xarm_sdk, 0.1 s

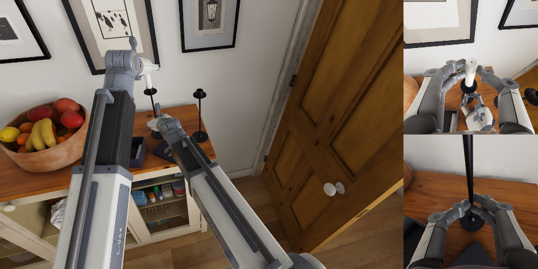R 770 6 1025, 84 20 -51, 24 -97 1, 0, tips 0 -9 145, 12 9 147, -12 7 146. L 771 7 1275, 84 -19 -51, -21 -98 0, 14, tips 0 16 145, 12 -15 147, -12 -15 146. Camera 40 -20 1648, 68 -17 -71, -24 -97 0
right.set_servo_cartesian([770.1, 5.7, 1025.1, 178.9, -59.3, 14.6])
right.set_gripper_position(0)
right.move_thumb(0.0, -8.6, 144.8)
right.move_index(11.5, 8.8, 147.1)
right.move_middle(-11.5, 6.6, 146.1)
left.set_servo_cartesian([770.7, 6.5, 1275.1, 179.7, -59.3, -12.1])
left.set_gripper_position(95)
left.move_thumb(0.0, 16.5, 145.0)
left.move_index(11.5, -14.8, 146.7)
left.move_middle(-11.5, -14.6, 146.1)

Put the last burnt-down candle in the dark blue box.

right.set_servo_cartesian([770.1, 5.7, 1025.3, 178.9, -59.4, 14.6])
right.move_thumb(0.0, 5.5, 137.6)
right.move_index(11.5, -5.6, 140.4)
right.move_middle(-11.5, -4.1, 141.8)
left.set_servo_cartesian([771.1, 6.8, 1288.5, 179.7, -59.3, -12.1])
left.set_gripper_position(0)
left.move_thumb(0.0, 0.8, 138.3)
left.move_index(11.5, -1.2, 141.7)
left.move_middle(-11.5, -4.0, 142.5)
